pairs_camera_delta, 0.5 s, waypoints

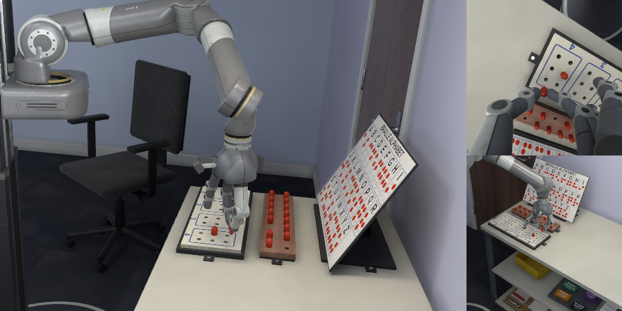R -3 147 1191, -7 94 32, -32 -33 89, 9, tips 0 -18 175, 30 99 174, 0 15 177, -30 99 175. Camera 1426, 7 -94 -32

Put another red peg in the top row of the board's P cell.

position x=-12 y=+17 z=+7 rotation rx=-0.2 ry=+2.8 rz=+1.0 grip=-9 thumb thumb_x=+0 thumb_y=+9 thumb_z=-3 index index_x=+0 index_y=-5 index_z=+2 middle middle_x=+0 middle_y=-16 middle_z=-6 ring ring_x=+0 ring_y=-2 ring_z=+1
